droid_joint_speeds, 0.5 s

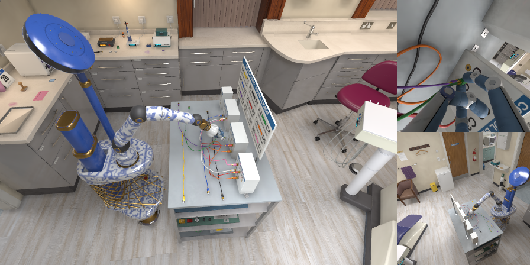R joints 12 27 19 89 -28 21 23, 728 13 976, 71 0 -70, 70 1 71, 17, tips 0 28 101, 11 0 145, -11 0 145. Torso joints 410. Base. Camera 496 -793 1968, 6 65 -75, 100 -7 2

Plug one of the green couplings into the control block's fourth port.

[-0.34, 0.01, -0.46, 0.26, -0.21, -0.58, 0.29, 0.98, 0.000, 0.000, 0.000, 0.000, 0.000, 0.000, 0.000, 0.000, 0.000, 0.000, 0.000, 0.000, 0.000]
